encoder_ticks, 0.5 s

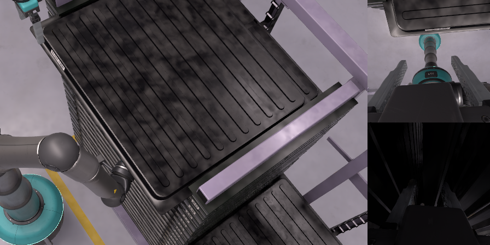R joints 150 32 137 115 99 90 112, 433 -337 1485, 86 50 5, 4 3 -100, 44. L joints 161 4 -117 57 -21 115 -128, 278 -6 1699, 0 0 -100, 0 -100 0, 80. Torso joints 574. Camera 54 -743 2739, 34 26 -90, 79 -60 13
3756,2414,3610,3354,3171,3068,3325,44,3878,2089,719,2701,1812,3359,597,80,574

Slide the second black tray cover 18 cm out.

3754,2412,3609,3353,3173,3070,3325,6,3878,2089,719,2703,1812,3358,597,80,575
